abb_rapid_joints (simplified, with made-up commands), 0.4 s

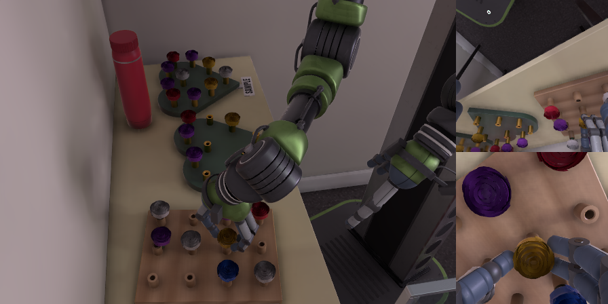R joints -36 20 74 -40 -94 -92, 532 21 67, 0 0 -100, -57 82 0, 28, tips 0 -23 145, 12 23 146, -12 22 146. L joints -28 -42 143 -25 -62 -109, 298 119 165, 21 -37 -91, 86 50 0, 126, tips 0 75 145, 12 -74 147, -12 -74 147. Torso joints 680. Base. Camera 746 409 744, -34 -61 -71, -87 49 0
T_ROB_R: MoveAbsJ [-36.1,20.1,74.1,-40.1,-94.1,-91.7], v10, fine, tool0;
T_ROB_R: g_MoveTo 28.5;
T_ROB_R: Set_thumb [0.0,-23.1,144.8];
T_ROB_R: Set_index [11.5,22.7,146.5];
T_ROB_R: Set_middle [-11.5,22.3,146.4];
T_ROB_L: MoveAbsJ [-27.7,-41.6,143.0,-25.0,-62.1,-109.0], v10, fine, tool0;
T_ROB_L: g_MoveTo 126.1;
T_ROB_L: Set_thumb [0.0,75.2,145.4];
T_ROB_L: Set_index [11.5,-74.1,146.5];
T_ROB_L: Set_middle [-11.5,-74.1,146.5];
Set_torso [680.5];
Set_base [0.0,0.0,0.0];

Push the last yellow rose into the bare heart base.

T_ROB_R: MoveAbsJ [-34.6,12.6,94.0,-40.6,-100.3,-103.6], v200, fine, tool0;
T_ROB_R: g_MoveTo 13.1;
T_ROB_R: Set_thumb [0.0,-19.5,143.9];
T_ROB_R: Set_index [11.5,19.2,145.7];
T_ROB_R: Set_middle [-11.5,18.4,145.3];
T_ROB_L: MoveAbsJ [-27.9,-41.7,143.1,-25.1,-62.2,-108.8], v10, fine, tool0;
Set_base [-0.1,0.0,0.0];
